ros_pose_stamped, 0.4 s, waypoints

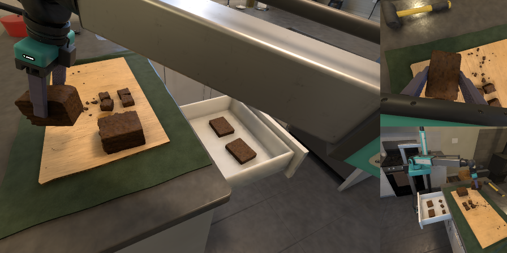R 755 647 315, 15 37 -92, 92 -38 0, 73. Camera 265 495 601, 66 -30 -68, -40 -92 2
pose: {position: {x: 0.7545, y: 0.6474, z: 0.3146}, orientation: {x: -0.814, y: -0.543, z: -0.171, w: 0.114}}
gripper: {position: 0.0728}

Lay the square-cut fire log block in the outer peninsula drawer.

pose: {position: {x: 0.7549, y: 0.6252, z: 0.3162}, orientation: {x: -0.831, y: -0.515, z: -0.178, w: 0.111}}
gripper: {position: 0.0685}
